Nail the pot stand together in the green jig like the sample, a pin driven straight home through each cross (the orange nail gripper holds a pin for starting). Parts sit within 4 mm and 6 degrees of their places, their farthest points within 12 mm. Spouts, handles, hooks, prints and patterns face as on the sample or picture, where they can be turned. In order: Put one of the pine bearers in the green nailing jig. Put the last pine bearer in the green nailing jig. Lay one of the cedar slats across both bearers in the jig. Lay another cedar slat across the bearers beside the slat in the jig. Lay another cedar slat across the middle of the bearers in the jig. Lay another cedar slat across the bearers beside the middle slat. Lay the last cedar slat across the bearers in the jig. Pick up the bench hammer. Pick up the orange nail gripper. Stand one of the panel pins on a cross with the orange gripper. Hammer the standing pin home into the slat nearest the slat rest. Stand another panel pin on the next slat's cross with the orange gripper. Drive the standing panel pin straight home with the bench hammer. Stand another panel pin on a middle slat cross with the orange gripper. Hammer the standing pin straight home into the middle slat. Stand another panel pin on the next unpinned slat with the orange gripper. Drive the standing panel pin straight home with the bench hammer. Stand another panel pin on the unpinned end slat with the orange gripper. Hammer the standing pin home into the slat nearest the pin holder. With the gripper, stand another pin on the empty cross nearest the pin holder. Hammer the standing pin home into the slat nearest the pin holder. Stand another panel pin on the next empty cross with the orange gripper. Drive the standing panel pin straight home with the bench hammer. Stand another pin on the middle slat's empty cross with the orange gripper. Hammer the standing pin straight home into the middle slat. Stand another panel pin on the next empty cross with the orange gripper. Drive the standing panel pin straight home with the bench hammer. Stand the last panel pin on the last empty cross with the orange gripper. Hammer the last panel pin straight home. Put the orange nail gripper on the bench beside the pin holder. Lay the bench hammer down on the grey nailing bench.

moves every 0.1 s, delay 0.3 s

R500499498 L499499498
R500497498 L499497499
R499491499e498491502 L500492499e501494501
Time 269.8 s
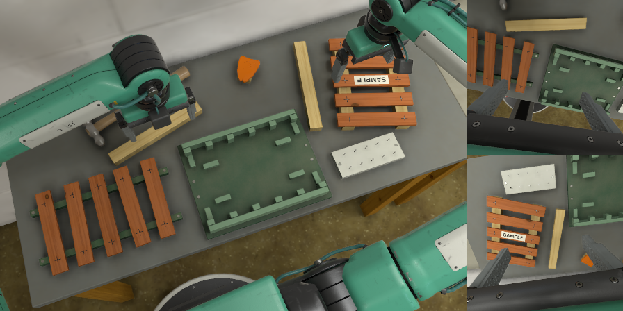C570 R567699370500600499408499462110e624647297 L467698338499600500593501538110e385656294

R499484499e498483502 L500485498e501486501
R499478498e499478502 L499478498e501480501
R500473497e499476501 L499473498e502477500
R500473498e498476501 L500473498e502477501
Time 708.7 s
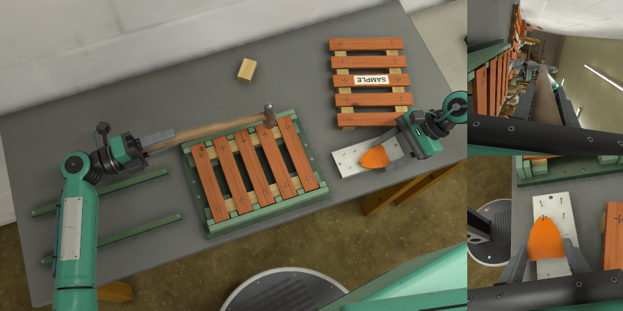C570 R591757343439576476463499593054e686658315 L470726345594490532491400498032e426728234

R501500498498499504500
R502500501
R500500502 L501497499
R497499501501500499500
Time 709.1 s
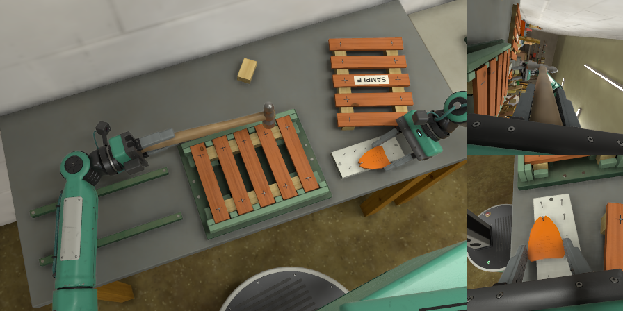C570 R591757343434571475463499593054e686658316 L470726345594490532490400498032e426728234

R496498500
R496498497501501499500
R498499496
R501499497500501501500
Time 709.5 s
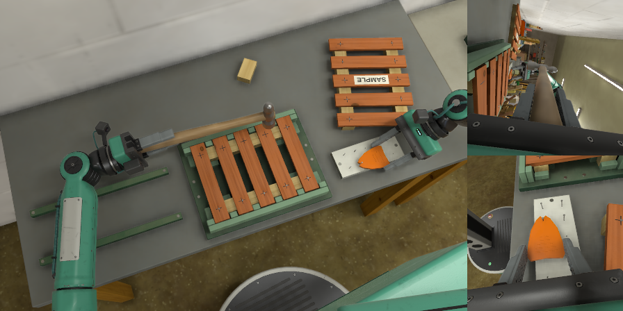C570 R591758343434570473461499592054e685659317 L470726345594490532490400498032e426728234

R503500498500500502500
R504499500
R504499501
hold
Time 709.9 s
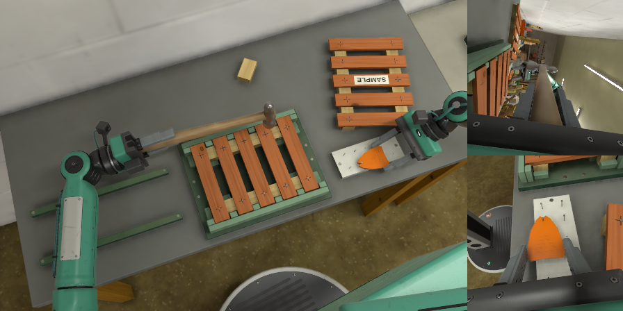C570 R591757343434571474463499593054e686659316 L470726345594490532490400498032e426728234

R503499501
hold
hold
R501499500
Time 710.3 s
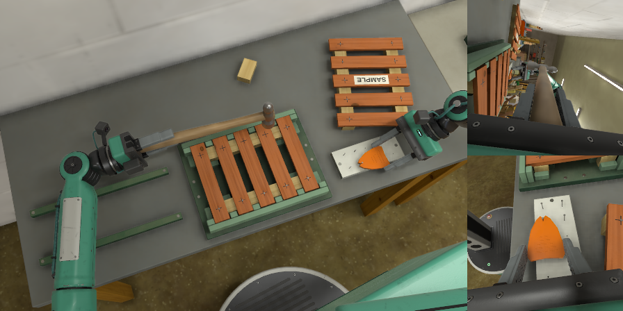C570 R591758343433570474462499592054e686659316 L470726345594490532490400498032e426728234

R499498500
R499493499
R499486499
R499478499
R497473500
R485478505
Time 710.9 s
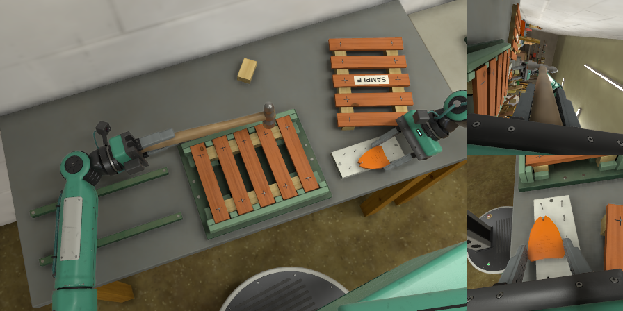C570 R591757343434570474462499593054e686658316 L470726345594490532490400498032e426728234

R471486510
R460493515499500500500e480508534
R455497518e473509539
R453498519e469507541
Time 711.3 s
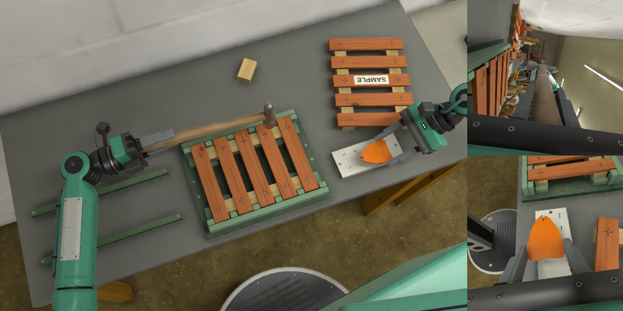C570 R586747345434570474462498593054e686658316 L470726345594490532490400498032e426728234

R454499517
R454498517
R455499517
R456499517
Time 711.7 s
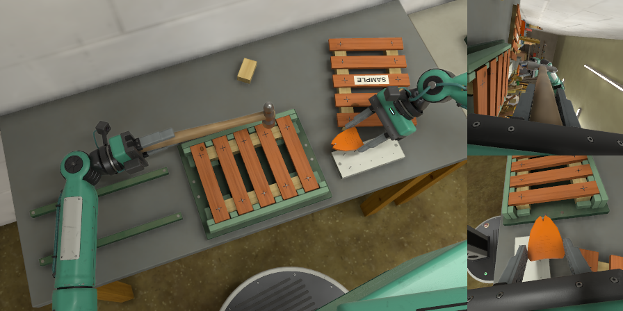C570 R570746352434570473462500593054e677660328 L470726345594490532490400498032e426729234

R460499515
R468498512
R478498508e478501515
R489498503
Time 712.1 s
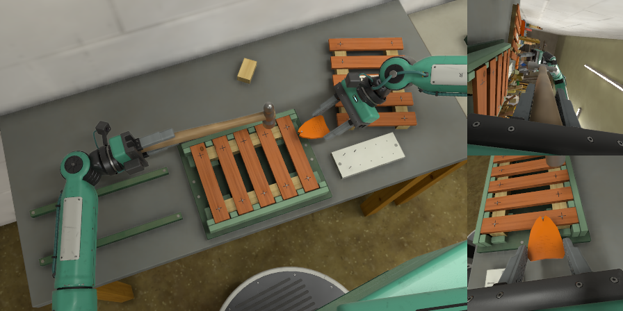C570 R549746361434570473462500593054e660664345 L470726345594490532490400498032e426728234

hold
R500499499
hold
hold
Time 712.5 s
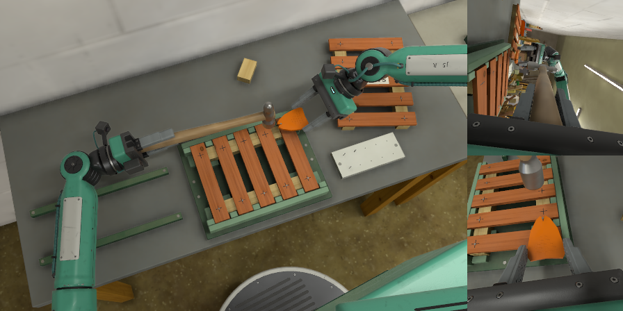C570 R541746364434570474462499593054e654664348 L470726345594490532490400498032e426728234

R491499496501500499500 L501500498500500498500
R483500492501500497500 L501502498
R479501490502500495500 L500502498
R481502491502500495500
R487503494
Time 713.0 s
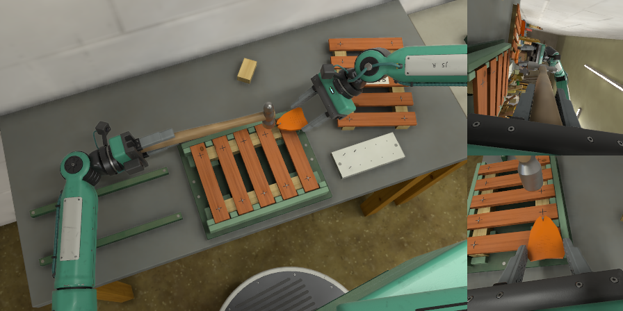C570 R539746364434570474462499593054e653664349 L470726345594491533491400498032e426728233

R495504497
R500503498
hold
hold
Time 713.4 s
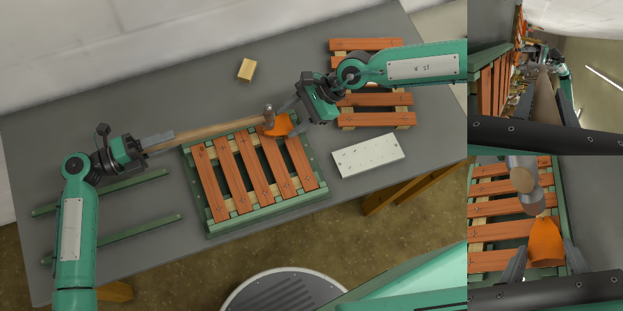C570 R532748361438575475462499593054e645661354 L470727345594491533491400498032e426729233

hold
R500499498
R500498498
R501498498501500498500
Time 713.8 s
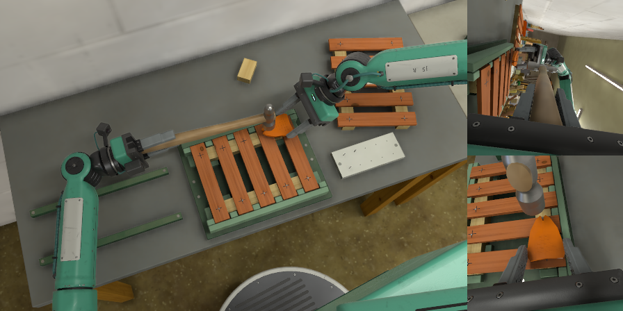C570 R531748361438574476463499593054e645662354 L470727345594491533491400499032e426729233

R502498498501500497500
R501499498
R500500498
R500501498
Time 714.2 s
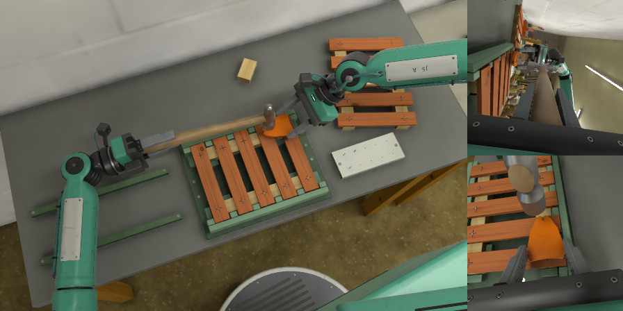C570 R532748360439576476463499593054e645661354 L470727345594491533491400498032e426729233

hold
hold
hold
L507478501503500491500
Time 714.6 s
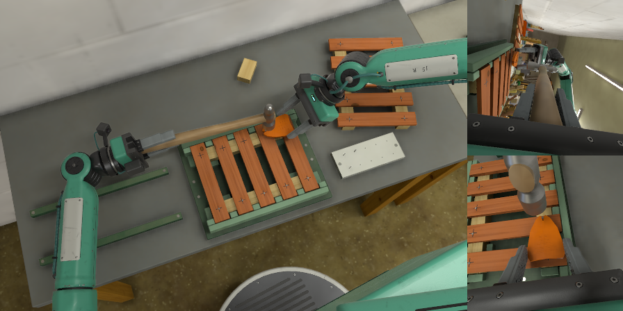C570 R532748360440576476463499593054e645661354 L470727345594491533491400498032e426729233

L514458503505500485500
L516449504506500482500
L512466502504500488500
L495546497496500513500e489492500
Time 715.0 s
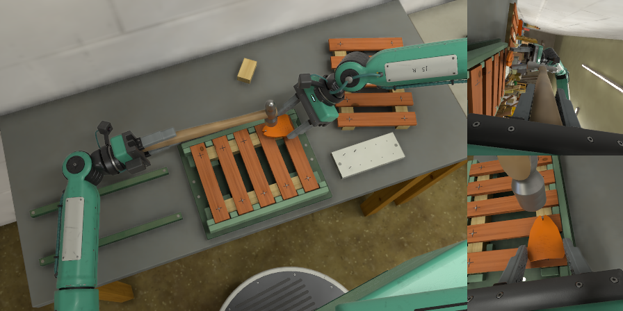C570 R532748360440576476463500593054e645661354 L472722346593485533485401496032e427729234

L479608492489500531500e476484495
L491528496497500507500e493495499
L513416504510500473500e518511509
L508472500503501494500e504502504
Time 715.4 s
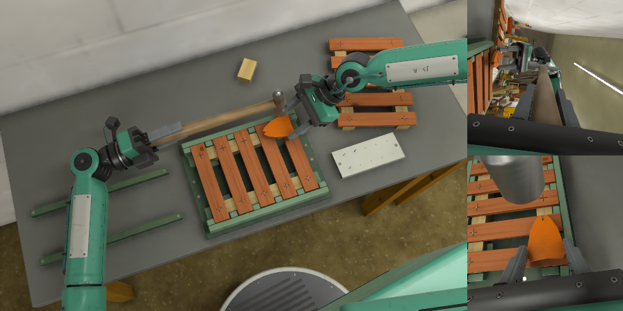C570 R532749360440576476462499593054e644661354 L474727346594490533490401498032e429730235

L484576491492501521500e490493498
R498499499500500499500 L485547493495500512500e492495496
L501448500506500484500e508505503
Re494496503 L506451499504500487500e505503502
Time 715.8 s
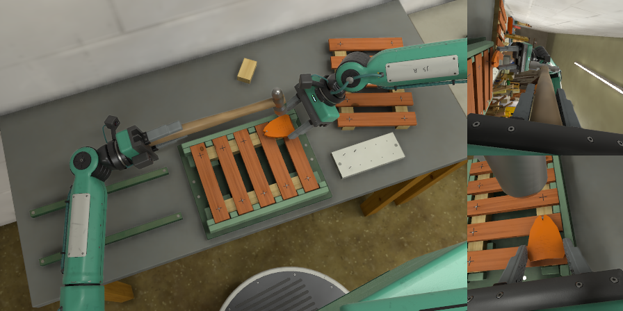C570 R533749360440576476463499593054e644661354 L474726346594489532489401498032e429730235

L493501494500501499500e500499500
L489522495498500504500e498498499
Le501501501
R499499499 Le505503502
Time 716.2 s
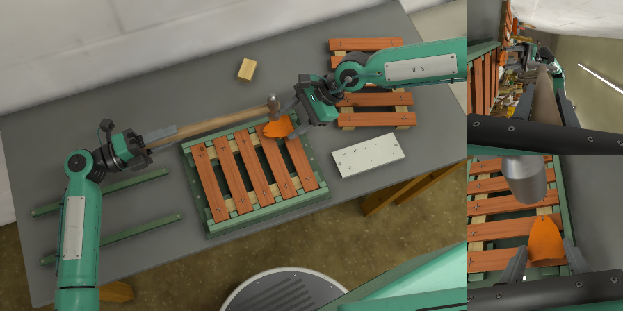C570 R532749360441577476462500593054e644660355 L472723345594486532487401497032e427729234

Le505503503
Le504502503
Le504503503
L499498499
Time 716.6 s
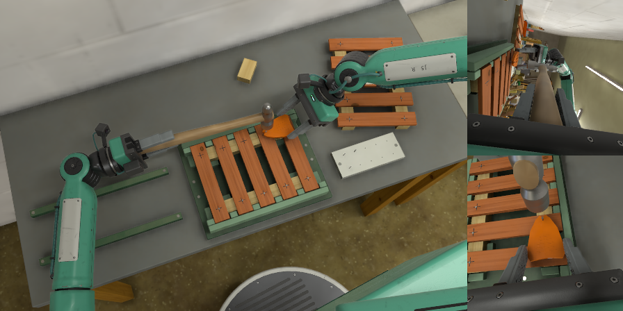C570 R532749360441577476462500593054e644659355 L470727345594492533491400499032e425728233

hold
hold
hold
L509479499503500491500
L517460501506500485500
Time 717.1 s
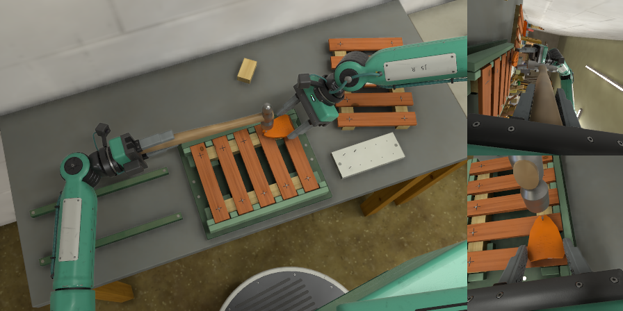C570 R532749360441577476462500593054e644660355 L470727345594491533491400499032e425728233

L519450502507500482500
L512467502504500488500
L494545497495500512500
L479608491489501531500e480485495
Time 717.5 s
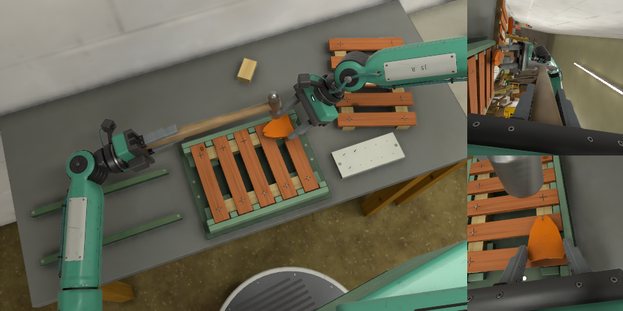C570 R532749360441577476462500593054e644659355 L474717345592478532479402494032e428730234

L491529495497500507500e492494499
R499500499 L513416504510500473500e516509508
L508476500503500495500e503502503
L485576492492501522500e489492499
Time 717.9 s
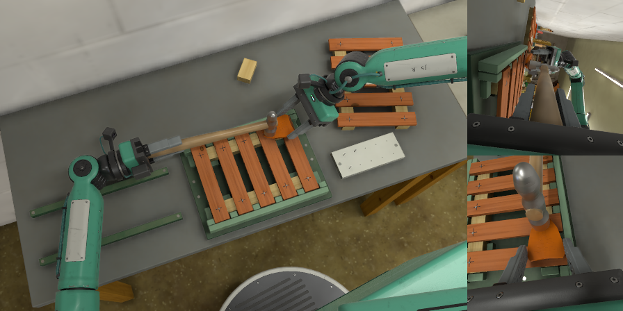C570 R532749360441577476462500593055e643660355 L471736345594498533498400500032e427729233

R498501499 L492526496496500506500e496498499
R498500499501500499500 L511417504509500474500e517510508
R499500499 L506474500503500494500e504502503
L485575492493501521500e491493499
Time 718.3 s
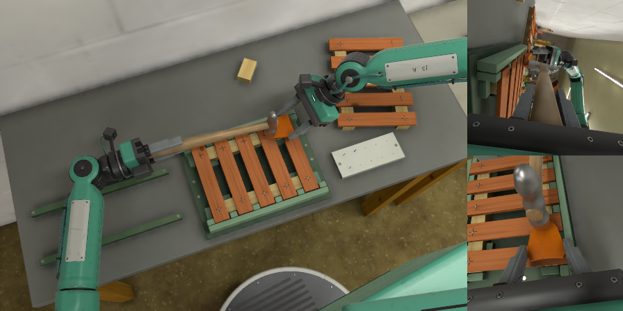C570 R532749360440577476462500593055e643660355 L471736345594498533498400500032e426729233

R498501499 L492528496497500506500e497498499
L512418504509500474500e516510508
R499501498 L508474500503500494500e504502503
L485576492493501521500e491493498
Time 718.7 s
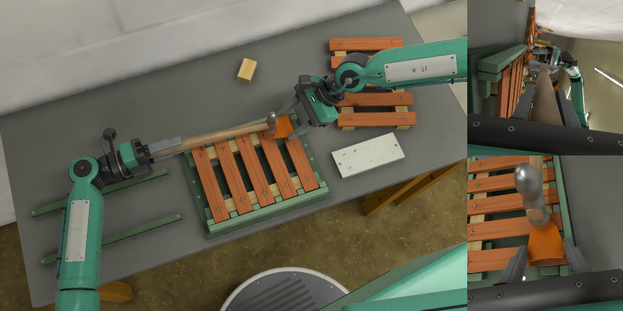C570 R532749360441577476462500593055e643660355 L472734345594494533494400500032e427729233

L492527496497500505500e497498499
L512416504509500473500e517511508
R498501498 L506475500503500494500e504502502
L485575492493501521500e491493498
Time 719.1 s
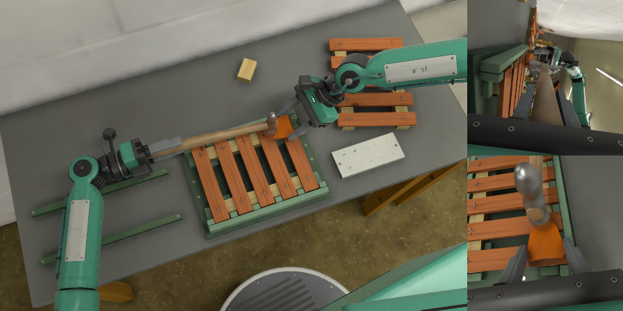C570 R532750360441577477463499593055e643660355 L471737345595499533499400500032e426729233

L492527496497500506500e497498499
R497500498 L512416504509500473500e517510507
R498501498 L507475500502500493500e504502502
L485577491492501521500e491494498
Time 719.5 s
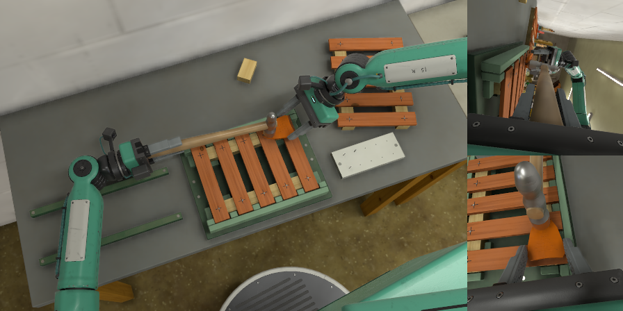C570 R532750360441577477463499593055e643660355 L471737345595499533499400500032e426729233

L492525496497500506500e497499499
R497500498 L512415505510500473500e517510508
R497500498 L507472500503500493500e505502503
R497501498 L484576491493501521500
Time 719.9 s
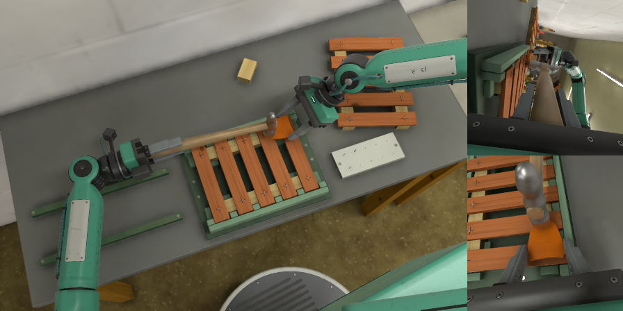C570 R532750360441577477463499593055e643660355 L471737344595499533499400501032e426729233

L485546493495500511500
L502445501506500482500
R497500498 L505451499505500487500
L494498495501501497500
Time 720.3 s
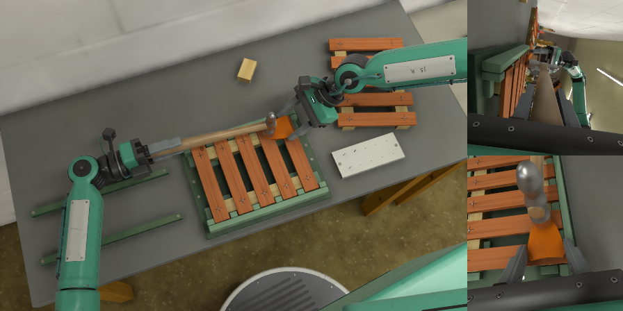C570 R533751360441577476463500593055e643660355 L471738344595500532500400501032e427729233

L490522495498500504500
L494507498
Le499499501
hold
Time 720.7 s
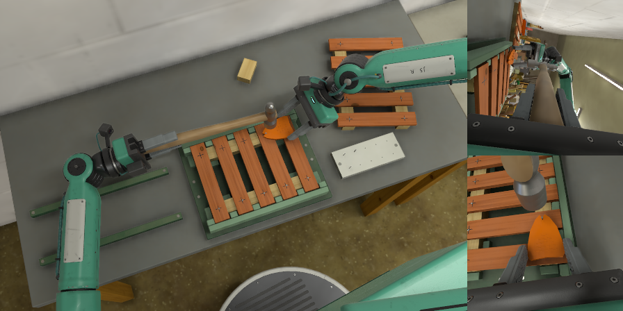C570 R533751360441577476462500593055e643661355 L471728344594493532493400499032e428730233

hold
R497499495501508500500
R498499492501515500500
R498498492500518501500e497484502
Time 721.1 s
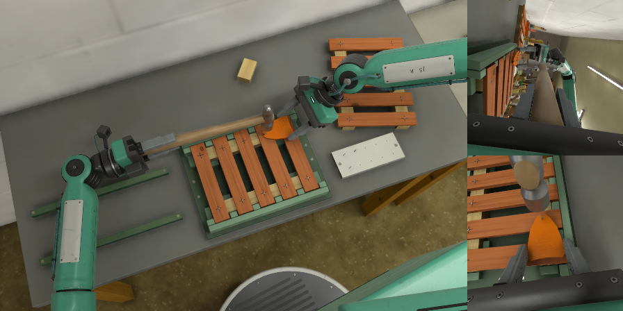C570 R532751360441577476462500593055e643661355 L470729344594493533493400499032e426728232

R497498492500517501500e493485503
R497498492500516501500e497494502
R496498492499514501500e505509498 Le504503504
R497498492499514501500e515525492
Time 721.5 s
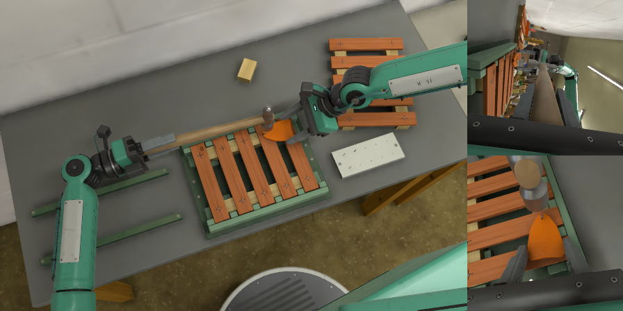C570 R533752358438578489482499598055e643655355 L470729344594493533493400499032e426728233

R499498493500512501500e517528490
R501498495501510501500e513519492
R503497497500506501500e509510494
R505498498500502501500
